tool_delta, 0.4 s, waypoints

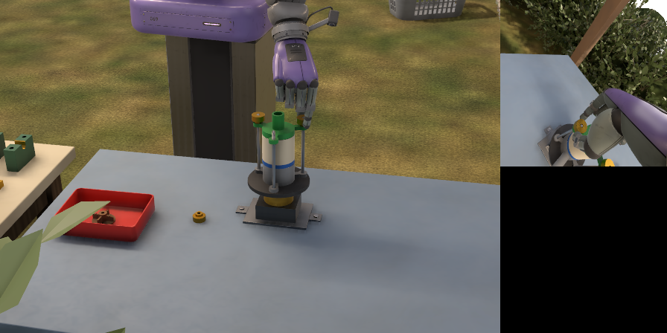R 86 561 1244, -1 100 2, 13 2 -99, 6, tips 14 30 121, 17 68 123, 7 32 70, -8 28 65, -17 31 57. Base. Camera 1561, -1 47 88, 100 2 0

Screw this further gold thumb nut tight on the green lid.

R499501499499500394499t501503500i498498500m499504517r499503513l499502514 B500500500
